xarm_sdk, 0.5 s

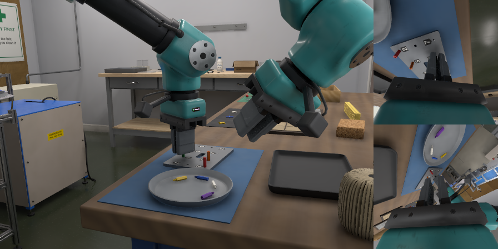R 704 -113 104, -12 67 -73, -79 38 48, 14. L 756 63 28, 0 0 -100, 29 96 0, 5. Camera 249 -349 224, 77 60 -22, 62 -79 -2
right.set_servo_cartesian([704.5, -112.9, 104.4, 146.4, 29.0, -133.5])
right.set_gripper_position(125)
left.set_servo_cartesian([755.7, 63.0, 28.5, 179.7, 0.1, 163.0])
left.set_gripper_position(45)

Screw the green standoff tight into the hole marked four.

left.set_servo_cartesian([755.7, 63.0, 28.5, 179.8, 0.1, 200.7])
left.set_gripper_position(117)
